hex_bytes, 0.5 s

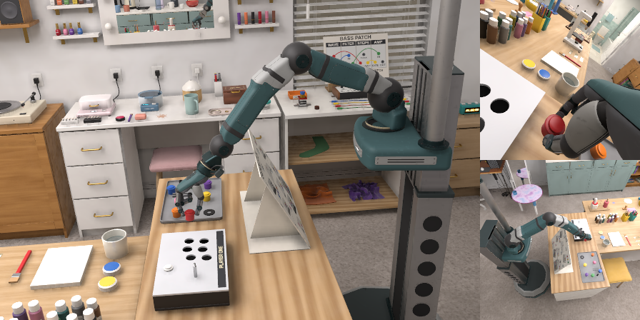R -198 794 1388, 0 99 -17, -100 0 -2, 16, tips 15 25 124, 16 68 125, 7 45 63. Base. Camera 899, -2 41 91, 100 5 0

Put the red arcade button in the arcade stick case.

DED7A183384F8105F5FCD800800800800800800800800800800800800
